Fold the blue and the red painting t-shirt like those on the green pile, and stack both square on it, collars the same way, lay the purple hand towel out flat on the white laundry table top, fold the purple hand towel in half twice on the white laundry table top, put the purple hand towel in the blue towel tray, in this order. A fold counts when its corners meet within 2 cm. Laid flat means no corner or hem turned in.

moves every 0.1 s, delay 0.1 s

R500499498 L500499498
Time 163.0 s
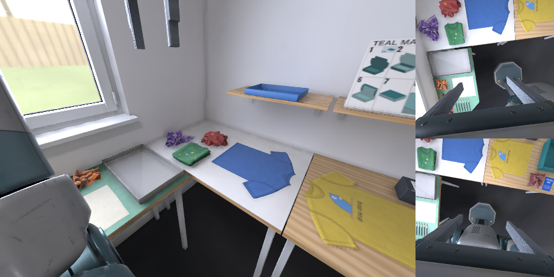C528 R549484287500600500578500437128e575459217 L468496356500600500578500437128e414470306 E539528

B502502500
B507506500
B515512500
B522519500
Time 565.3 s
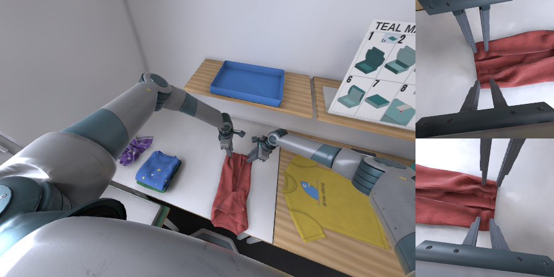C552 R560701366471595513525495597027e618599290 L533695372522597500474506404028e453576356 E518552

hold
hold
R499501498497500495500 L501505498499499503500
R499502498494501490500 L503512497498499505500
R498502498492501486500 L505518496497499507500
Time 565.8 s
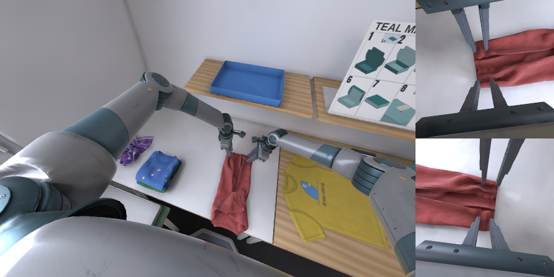C552 R561702365472595512525495597027e618599291 L533696373521598500474505404028e455576356 E518552

R499501498492501486500e471491526 L505519497497500508500
R500501498494501489500 L503514497
hold
L500501498
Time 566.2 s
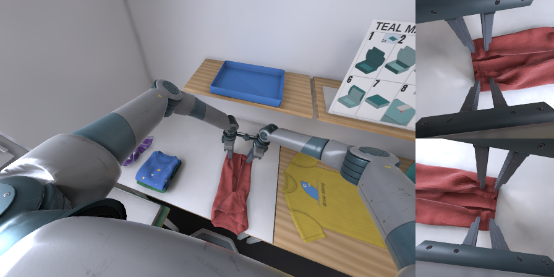C552 R560702365486599504526499597027e610596298 L535701372513599496474500403028e463581353 E518552

hold
hold
hold
L500501499
R499501499500499501500 L500501499501500501500
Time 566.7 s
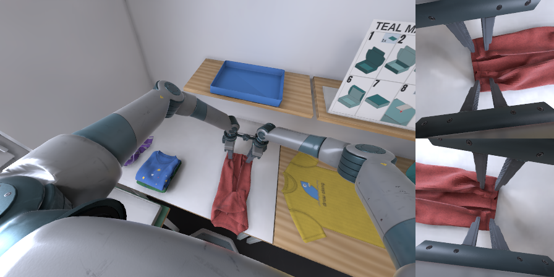C552 R560702365489599503526500597027e609595299 L535702372512599496474500403028e463582353 E518552

hold
R499502499 L500501499
R499501498 L499501498
R499501497 L498501497
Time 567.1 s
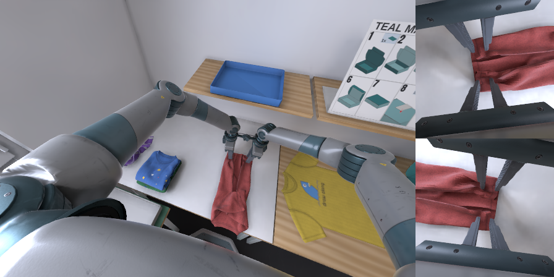C552 R560702365488599503525500597027e609595299 L535702372511599497474500403028e464582353 E518552

R499501495 L496501496
R498501493 L495502494
R498501490 L493502492
R498502488 L491501490
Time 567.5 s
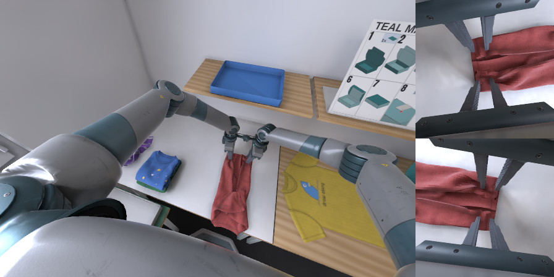C552 R560702364488599503525500597027e610595299 L535702371511599498474501403028e463581353 E518552

R498502488 L490502490
R498501488 L491502490
R497502490 L492502492
R498502491 L493502493
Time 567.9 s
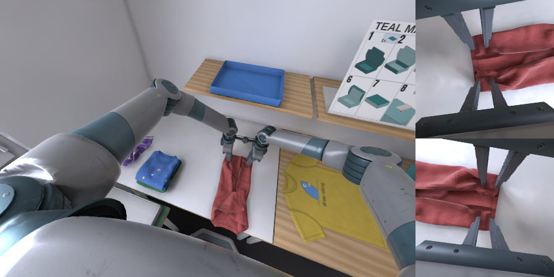C552 R560702361488599503525500597027e612595298 L532702368511599498474501403028e461580354 E518552

L495502495
hold
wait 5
R499503498
R499503498500500500495 L498502498499500500495
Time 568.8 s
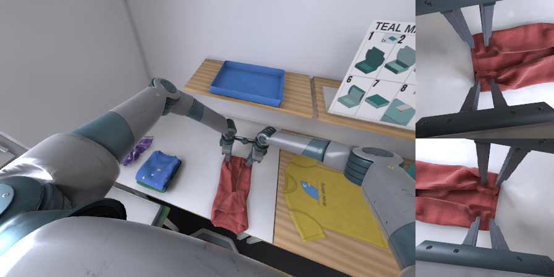C552 R559702360488599503525500597027e613596297 L531702367511599498474501403028e460580354 E518552

hold
R500502499500500500494 L499503499500500500493
R500503500 L499503500
R501503501499500500494 L499502501500500500494
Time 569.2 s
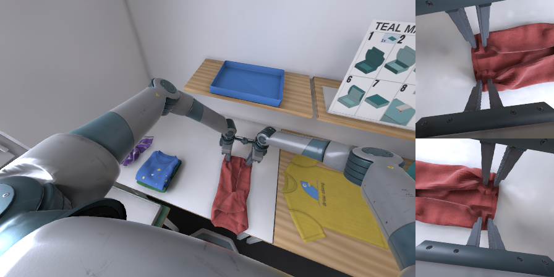C552 R559702360488599504525500597017e613596297 L531702367512599497474500403017e460580355 E518552

L499502501
R501502501500500500496 L500502501499499500496
R501502501 L500503502
R501502501500500500495 L500503501500500500495
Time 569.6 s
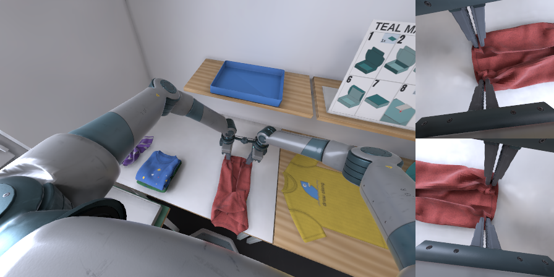C552 R560702361488599503525500597006e612596298 L531702368512599497474500403006e460580354 E518552

R501503502 L500502501
L500502501
R500502501
hold
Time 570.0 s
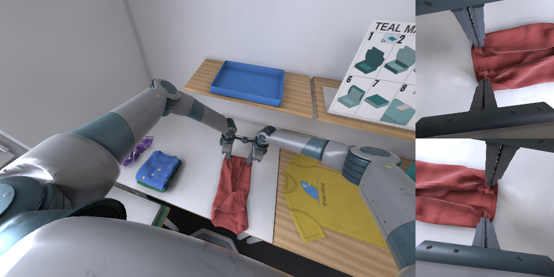C552 R560702361488599503525500597003e612596298 L532702369512599497474500403002e460581354 E518552

L499503500
hold
hold
R500498498501500500500 L498498497
R500493496502501500500 L497493495501500499500
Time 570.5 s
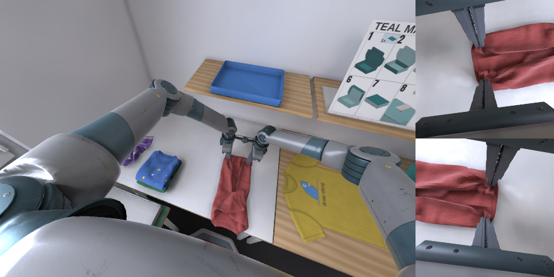C552 R560702361488599503525500597003e612596298 L532702369512599497474500403002e460581354 E518552

R500490494503501500500 L497490494502500499500
R499488493503501499500 L497488493503501499500e492494503
R498487491503501499500 L497487491e490497502
R497487490503500499500 L497488490502500499500e489500501
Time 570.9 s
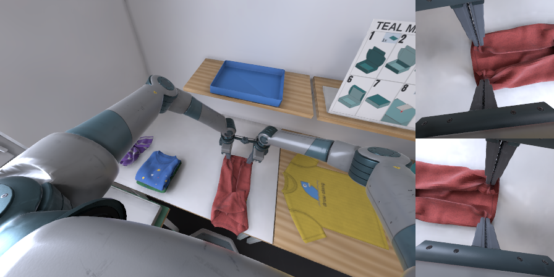C552 R560699359489599506526497597003e615594296 L531699367512599499474503404002e458578355 E518552

R497488489 L496488490502500499500e491496502
R496487489502500500500 L497487488502500499500e492494502
R496487487502500500500 L496486487503500499500
R496485486503500499500 L496485485
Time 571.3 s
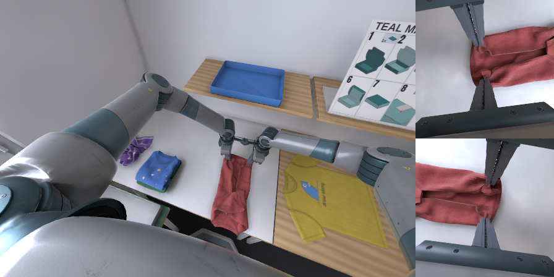C552 R559696356489599509526494596003e618592295 L530696364513599502474505404002e454576356 E518552

R496484483503500499500 L495484484503500499500
R494483481503500499500 L495483481503500499500
R494483479503500499500 L494483479504500499500
R493482477504500499500 L493482477504500499500
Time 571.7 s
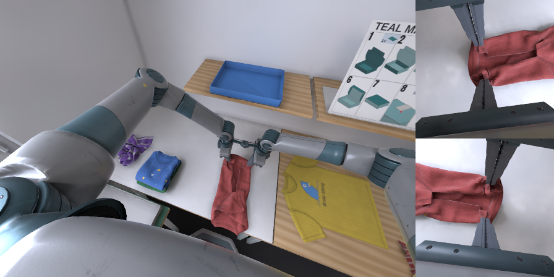C552 R557691351491599513526490596003e623590292 L529690358515599506474509404002e451573357 E518552

R493481475505500499500 L493481475505500499500
R493481472505500499500 L492481472505500499500
R492483470505500499500e511496491 L492483470506500499500e495495502
R492485468505500498500 L491485468506500499500e496497501
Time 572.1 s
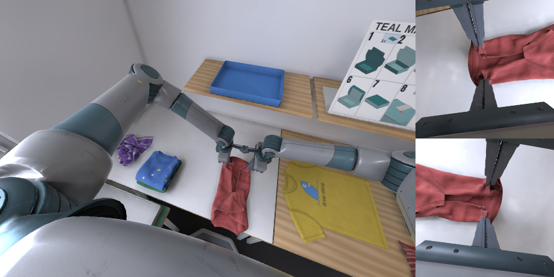C552 R555684343492598518526484595003e628588289 L526684350516598511474515405002e448570358 E518552

R490487466506500498500 L491487466506500498500
R490489464507500498500 L490489465507500498500
R489491462507500498500 L490491462507500498500
R488492461508500498500 L489492461508500498500
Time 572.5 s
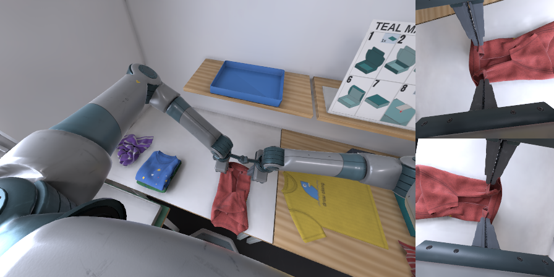C552 R552680331494596525525477594003e631588285 L523680339518597519475523406002e446570358 E518552

R488494460508500498500 L489494459508500498500
R489496460509500497500 L489496460509500498500e511523494
R489500460510500497500 L489500460510500497500e516529491
R489504461511501496500 L490503461511500497500
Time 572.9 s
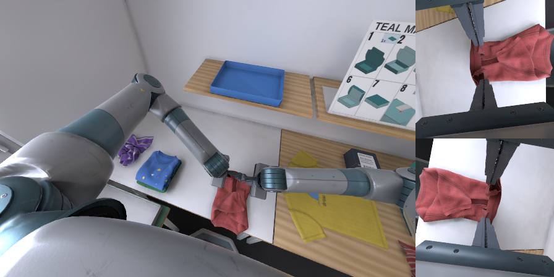C552 R549679318496594535525467591003e632594281 L520678326520594528475532409002e447577356 E518552

R489508461512501497500 L490507461512500497500e516547483
R489510463512501497500e486537484 L490510462512501497500e509558476
R490512465512501497500e486536483 L491512465512500496500e507559474
R491512468512501496500 L491513469512500496500
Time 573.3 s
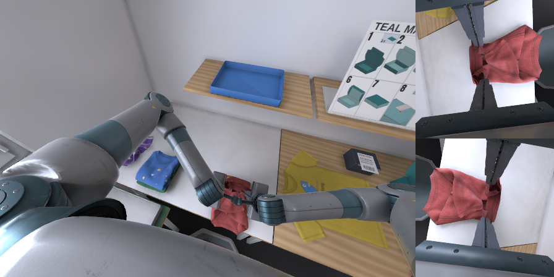C552 R546681306500588547524454586003e629606275 L517681314523589540476545414002e452591351 E518552

R492512472512500496500 L492512473512500496500
R492512476512500496500 L494512476512501496500e508544472
R494512479511500497500 L495511479512501497500e500544470
R494512481511501497500e487529476 L495511481511500497500e492544468
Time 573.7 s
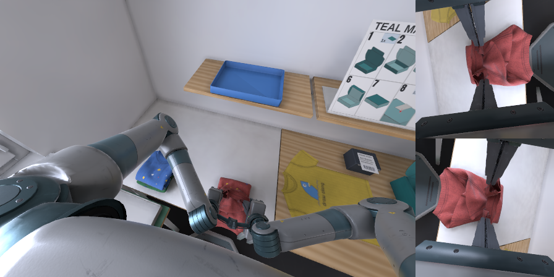C552 R543685297504581559522442579003e624617270 L515685305527581551478557421002e456608343 E518552

R494511483510501497500e490529468 L495511484510500497500e488541469
R495511485510501497500e492529463 L494511485510500497500e485537470
R496510487509500497500e494524465 L495510487509500497500e487531473
R497510488508500498500e494520470 L496510488508500497500e490526476
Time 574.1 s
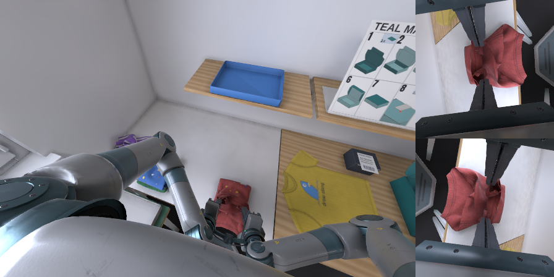C552 R542690292507574567521433571003e620628260 L513689300530574560480567428002e453622332 E518552

R497509489507500498500e495516474 L497510490507501498500e492521479
R497508491507500498500e495514476 L497509491507501498500e493519481
R497508492506500498500e495512477 L497508492506501498500e493516482
R497508492506500498500e496511478 L497507492506500498500e492515483
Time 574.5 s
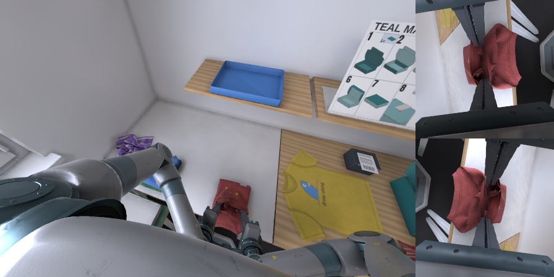C552 R541693289508568573519427565003e618634251 L512693297532568566481573434002e450631325 E518552

R498507493505500499500e496509480 L497507493505500498500e492514484
R498506494505500499500e497508481 L498506494505500499500e491513485
R498506494504500499500e497508481 L498506494504500499500e491512485
R498506494504500499500e497507482 L498506495504500499500e491510486
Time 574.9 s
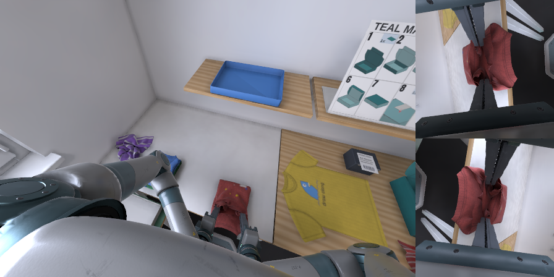C552 R540695287510563577518423561003e616637244 L512695295533563570482577439002e447635319 E518552

Re498504487 L498504496e493507491
hold
hold
hold
